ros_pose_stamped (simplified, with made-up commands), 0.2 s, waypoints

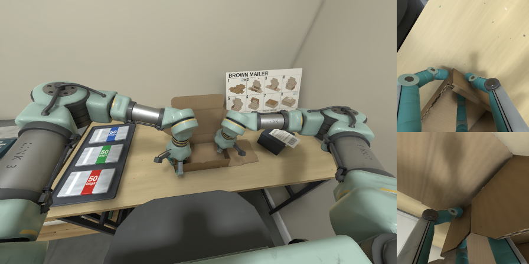R 492 -174 13, 33 2 -95, -4 100 0, 2, tips 0 -9 142, -1 5 143, -13 4 146. L 411 43 31, 0 20 -98, 38 91 19, 41, tips 0 13 149, 32 -19 138, -28 -20 150. Base. Camera 104 -11 531, 69 -9 -72, -13 -99 0
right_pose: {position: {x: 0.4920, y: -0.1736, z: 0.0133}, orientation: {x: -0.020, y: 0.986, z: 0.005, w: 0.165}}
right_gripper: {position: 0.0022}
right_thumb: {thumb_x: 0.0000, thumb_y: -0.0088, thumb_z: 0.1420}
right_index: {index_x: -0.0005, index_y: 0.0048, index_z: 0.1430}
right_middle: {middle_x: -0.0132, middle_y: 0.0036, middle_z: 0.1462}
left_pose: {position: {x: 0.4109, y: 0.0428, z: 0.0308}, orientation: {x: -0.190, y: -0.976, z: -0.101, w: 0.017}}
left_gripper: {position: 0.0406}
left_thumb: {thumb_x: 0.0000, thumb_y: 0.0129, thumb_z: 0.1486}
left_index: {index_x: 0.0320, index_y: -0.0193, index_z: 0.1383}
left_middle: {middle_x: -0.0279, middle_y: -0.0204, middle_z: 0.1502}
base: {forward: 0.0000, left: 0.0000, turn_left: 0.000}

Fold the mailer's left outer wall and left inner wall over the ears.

right_pose: {position: {x: 0.4890, y: -0.1754, z: 0.0037}, orientation: {x: -0.018, y: 0.987, z: 0.004, w: 0.157}}
right_gripper: {position: 0.0000}
right_thumb: {thumb_x: 0.0000, thumb_y: 0.0047, thumb_z: 0.1349}
right_index: {index_x: -0.0066, index_y: -0.0060, index_z: 0.1370}
right_middle: {middle_x: -0.0100, middle_y: -0.0027, middle_z: 0.1442}
left_pose: {position: {x: 0.4110, y: 0.0434, z: 0.0320}, orientation: {x: -0.191, y: -0.979, z: -0.075, w: 0.015}}
left_gripper: {position: 0.0256}
left_thumb: {thumb_x: 0.0000, thumb_y: 0.0040, thumb_z: 0.1444}
left_index: {index_x: 0.0316, index_y: -0.0183, index_z: 0.1388}
left_middle: {middle_x: -0.0210, middle_y: -0.0126, middle_z: 0.1481}
base: {forward: 0.0000, left: -0.0002, turn_left: 0.000}
